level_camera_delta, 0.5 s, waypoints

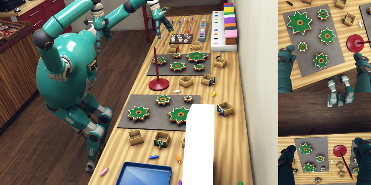R -252 533 1268, 0 100 0, 24 0 97, 126, tips 0 -75 146, 12 74 147, -12 74 147. L 72 635 1564, 27 92 -28, -53 -10 -84, 126, tips 0 75 145, 12 -74 147, -12 -74 147. Base. Camera 866, -8 56 83, 99 14 0

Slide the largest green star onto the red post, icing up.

R500500500500500500500 L652561496492513468500 B500500500
